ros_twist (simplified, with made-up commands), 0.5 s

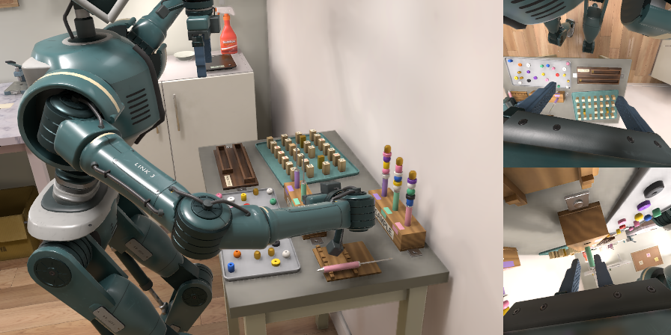R 492 -77 877, -32 86 -39, -95 -31 7, 26. L 245 153 1125, 0 0 -100, 0 100 0, 110. Base. Camera 423 -1051 1478, -6 88 -47, 100 4 -6

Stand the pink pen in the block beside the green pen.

right_twist: {linear: {x: 0.027, y: -0.051, z: -0.008}, angular: {x: -0.51, y: 0.27, z: -0.43}}
right_gripper: {position: 0.026}
left_twist: {linear: {x: 0.000, y: 0.000, z: 0.000}, angular: {x: 0.00, y: 0.00, z: 0.00}}
left_gripper: {position: 0.110}
cmd_vel: {linear: {x: 0.000, y: 0.000}, angular: {z: 0.000}}
